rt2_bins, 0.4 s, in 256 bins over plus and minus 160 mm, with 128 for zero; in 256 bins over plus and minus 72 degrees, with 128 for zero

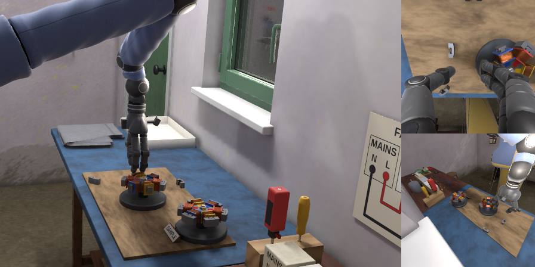R 615 200 105, -1 -6 -100, -1 -100 6, 58, tips 0 -40 177, 15 40 179, -15 40 179. Base. Camera 141 -1367 690, 40 88 -27, 92 -39 8

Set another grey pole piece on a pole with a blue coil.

0 107 140 139 127 127 102 171 128 126 128 128 128 128 128 127 128 128 128 128
